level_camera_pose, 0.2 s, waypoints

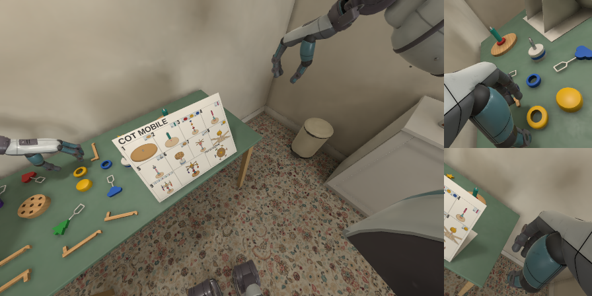R 224 267 509, 0 100 0, -68 0 74, 38, tips 21 29 153, 34 87 154, 9 87 154. L -669 556 326, -1 100 1, -77 0 -64, 63, tips 21 -16 153, 34 -100 155, 9 -99 154. Base. Head -20 54. Camera 629, 0 81 59, 100 0 0
R556567377500600500432500574038t500500500i500500500m500500500 L333639331499600501423500436063t500500500i500500500m500500500 B500500500 E500500

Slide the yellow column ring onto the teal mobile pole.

Rm501500500 L335645329499600501423500436063
